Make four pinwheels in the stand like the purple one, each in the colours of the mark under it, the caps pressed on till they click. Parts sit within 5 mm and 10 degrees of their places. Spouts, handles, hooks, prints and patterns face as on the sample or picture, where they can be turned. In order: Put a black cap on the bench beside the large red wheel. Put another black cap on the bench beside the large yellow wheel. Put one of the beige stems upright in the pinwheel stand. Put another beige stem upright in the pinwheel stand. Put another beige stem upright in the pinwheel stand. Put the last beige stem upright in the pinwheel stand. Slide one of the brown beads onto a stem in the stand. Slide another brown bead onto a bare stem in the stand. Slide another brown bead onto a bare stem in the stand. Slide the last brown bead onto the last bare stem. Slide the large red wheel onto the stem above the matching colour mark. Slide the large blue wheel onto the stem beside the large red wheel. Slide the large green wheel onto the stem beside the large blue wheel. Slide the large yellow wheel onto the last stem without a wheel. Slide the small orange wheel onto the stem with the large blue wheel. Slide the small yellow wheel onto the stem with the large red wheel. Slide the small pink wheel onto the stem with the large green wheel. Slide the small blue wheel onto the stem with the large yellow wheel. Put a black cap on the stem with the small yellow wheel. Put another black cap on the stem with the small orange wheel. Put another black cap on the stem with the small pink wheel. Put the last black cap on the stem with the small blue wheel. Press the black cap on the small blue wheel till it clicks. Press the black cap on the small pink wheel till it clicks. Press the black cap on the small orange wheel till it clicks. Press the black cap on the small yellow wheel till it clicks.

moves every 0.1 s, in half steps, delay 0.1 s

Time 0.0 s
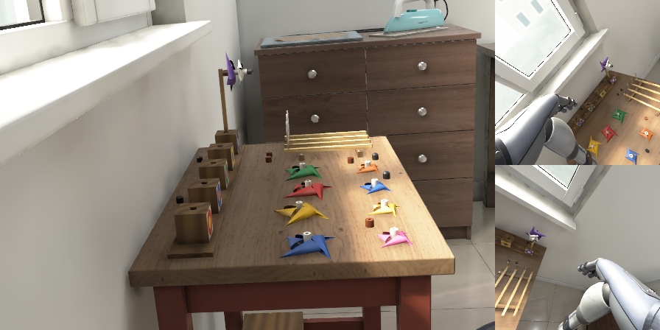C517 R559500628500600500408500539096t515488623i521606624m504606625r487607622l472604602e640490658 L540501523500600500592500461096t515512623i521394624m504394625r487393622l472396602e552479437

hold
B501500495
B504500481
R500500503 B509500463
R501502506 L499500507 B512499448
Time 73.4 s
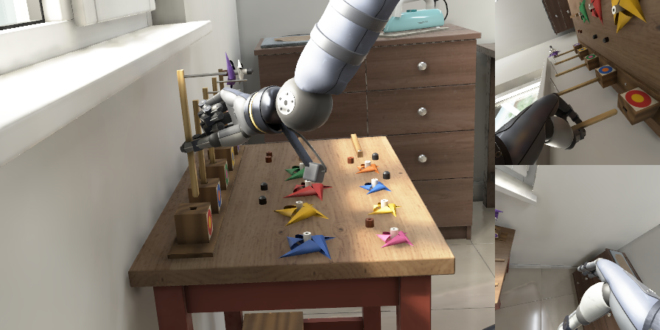C517 R596492651500600500424500565096t515488623i521606624m504606625r487607622l472604602e682483656 L474557475406533511490504401000t515463624i516443625m507455565r490458558l478459552e558475427

hold
hold
hold
L499506502
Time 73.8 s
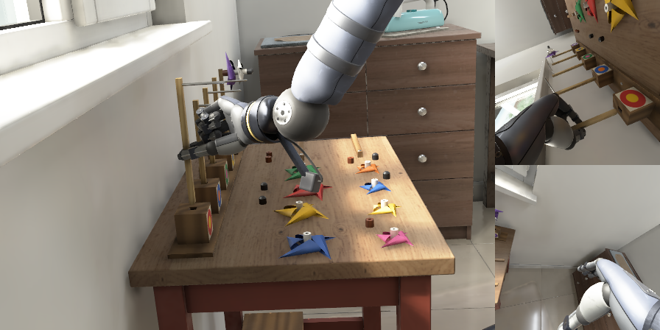C517 R596492651500600500424500565096t515488623i521606624m504606625r487607622l472604602e682483656 L474559474406532511490504401000t515463624i516443625m507455565r490458558l478459552e557477428

L499514502498498499500
L499518502
L500518500
L500516500
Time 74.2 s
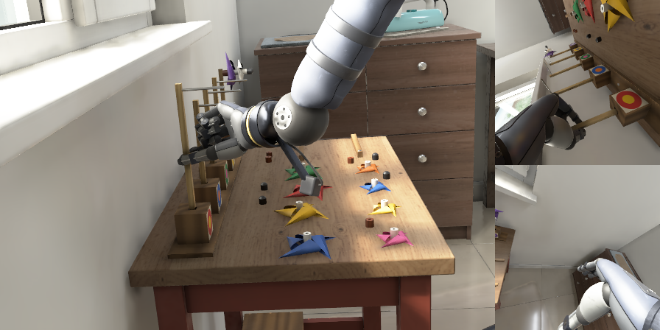C517 R596492651500600500424500565096t515488623i521606624m504606625r487607622l472604602e682483656 L473562475406533510491504400000t515463624i516443625m507455565r490458558l478459552e557479428

L500510500
L500506500
hold
hold
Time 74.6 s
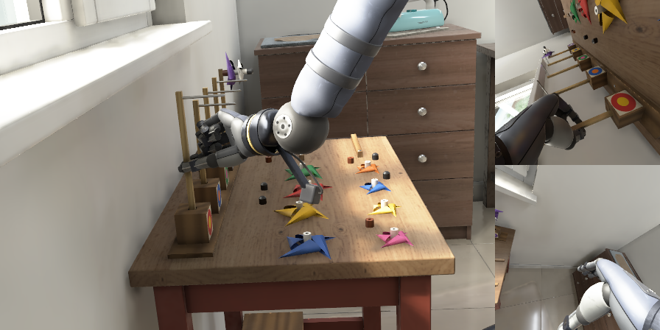C517 R596492651500600500424500565096t515488623i521606624m504606625r487607622l472604602e682483656 L473564475406533510491504400000t515463624i516443625m507455565r490458558l478459552e556481429

hold
hold
L500498500
hold
L502498501
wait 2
L500512500
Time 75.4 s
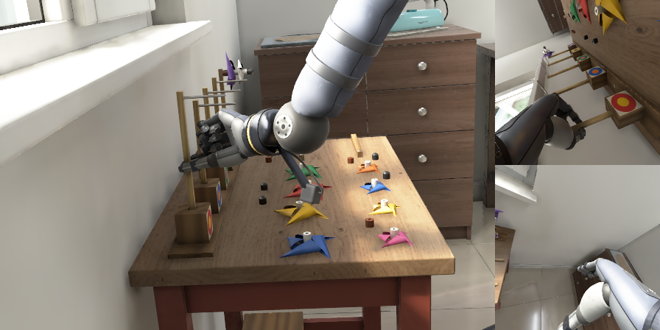C517 R596492651500600500424500565096t515488623i521606624m504606625r487607622l472604602e682483656 L473564475406533510491504400000t515463624i516443625m507455565r490458558l478459552e556481429

L500526500
L500534500
L500534500
L500530500
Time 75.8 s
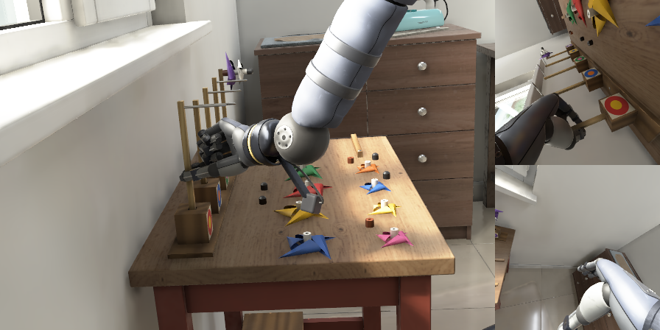C517 R596492651500600500424500565096t515488623i521606624m504606625r487607622l472604602e682483656 L473568475406533510491504400000t515463624i516443625m507455565r490458558l478459552e555485431

L501522498t501495499i501505499
L501510498t500498500i500502500
Lt500501500i500499500
Lt500502500i500498500
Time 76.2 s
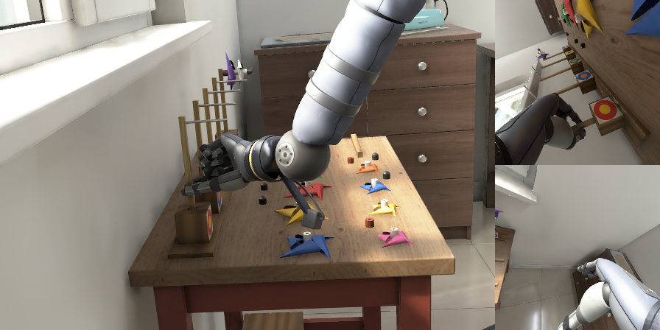C517 R596492651500600500424500565096t515488623i521606624m504606625r487607622l472604602e682483656 L473574475406533510491504400000t515463624i516442626m507455565r490458558l478459552e554489432

Lt500504499i499497499
Lt500504500i499496500
Lt500504500m500500502r500501502l500501501
Lt500503500m500501505r500502503l500500503
